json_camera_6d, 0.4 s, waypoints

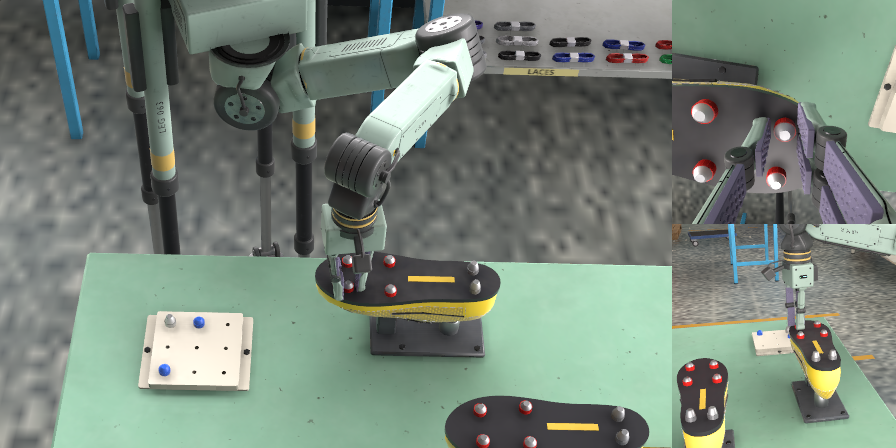R 19 83 1654, -4 66 75, -99 9 -13, 21. Base. Camera 1460, 4 -65 -76
{"arm": {"position": [0.019, 0.083, 1.654], "rotation": [0.149, 0.751, -0.644, -0.988, 0.087, -0.127], "gripper": 0.021}, "base": [0.000, 0.000, 0.000]}

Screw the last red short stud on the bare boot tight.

{"arm": {"position": [0.020, 0.083, 1.654], "rotation": [0.532, 0.652, -0.540, -0.846, 0.380, -0.374], "gripper": 0.008}, "base": [0.000, 0.000, 0.000]}
